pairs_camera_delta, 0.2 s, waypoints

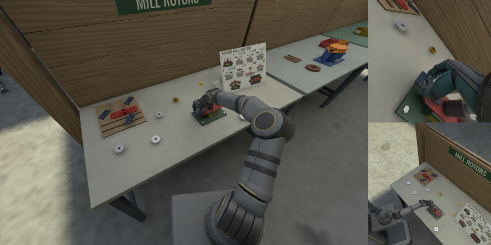R 81 -64 855, 5 65 76, -51 -64 58, 29, tips 13 18 104, 18 59 105, 4 60 105. Base. Head -6 49. Camera 670, 0 -66 -75

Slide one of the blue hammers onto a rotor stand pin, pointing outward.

position x=+0 y=+5 z=+5 rotation rx=+0.1 ry=+0.0 rz=+0.0 grip=-15 thumb thumb_x=+3 thumb_y=+30 thumb_z=-11 index index_x=-1 index_y=-21 index_z=-7 middle middle_x=+0 middle_y=-12 middle_z=-4 | head pan=-0.2 tilt=-0.1
